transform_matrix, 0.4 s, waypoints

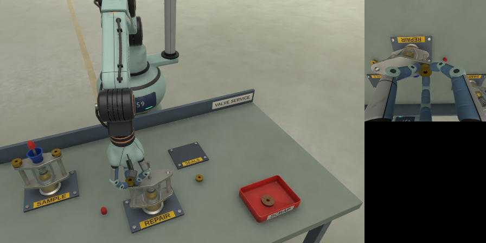R 598 -174 965, 1 0 -100, -54 -84 0, 21, tips 0 -19 146, 17 9 145, -15 11 146. Base. Camera 1126 -243 1566, -73 31 -61, 40 92 0
matrix: 0.843 -0.538 0.011 0.598 -0.538 -0.843 -0.002 -0.174 0.010 -0.004 -1.000 0.965; gripper: 0.021; thumb: 0.000 -0.019 0.146; index: 0.017 0.009 0.145; middle: -0.015 0.011 0.146
base: 0.000 0.000 0.000

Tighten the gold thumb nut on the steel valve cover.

matrix: 0.570 -0.822 0.008 0.598 -0.822 -0.570 -0.005 -0.174 0.009 -0.004 -1.000 0.965; gripper: 0.007; thumb: 0.000 0.002 0.134; index: -0.009 -0.002 0.130; middle: 0.009 -0.006 0.128
